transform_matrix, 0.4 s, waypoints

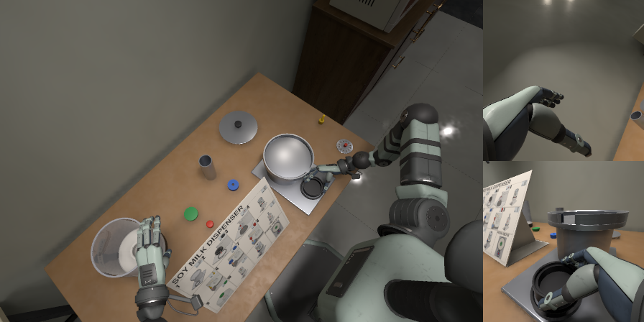R 322 -264 48, -8 78 -62, 98 16 9, 74, tips 13 -4 105, 18 79 107, 3 86 105, -11 82 103. L 520 243 414, 54 -46 -70, -59 38 -71, 81, tips 13 10 103, 18 -89 104, 3 -89 105, -11 -90 102. Base. Camera 314 165 1030, 29 -29 -91, -75 -66 -3
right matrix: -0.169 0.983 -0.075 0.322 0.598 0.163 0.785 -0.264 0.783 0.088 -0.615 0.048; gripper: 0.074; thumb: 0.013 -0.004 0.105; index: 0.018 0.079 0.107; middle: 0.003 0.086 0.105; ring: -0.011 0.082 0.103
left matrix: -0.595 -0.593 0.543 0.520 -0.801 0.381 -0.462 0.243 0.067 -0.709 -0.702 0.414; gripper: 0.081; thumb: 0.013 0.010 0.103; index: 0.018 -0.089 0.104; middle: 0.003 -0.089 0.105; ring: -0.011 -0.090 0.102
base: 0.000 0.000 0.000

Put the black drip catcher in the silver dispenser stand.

right matrix: -0.170 0.983 -0.075 0.322 0.599 0.163 0.784 -0.264 0.782 0.088 -0.616 0.040; gripper: 0.059; thumb: 0.011 0.012 0.107; index: 0.016 0.081 0.106; middle: 0.004 0.073 0.105; ring: -0.009 0.078 0.103
left matrix: -0.595 -0.593 0.543 0.520 -0.801 0.381 -0.462 0.244 0.068 -0.710 -0.701 0.414
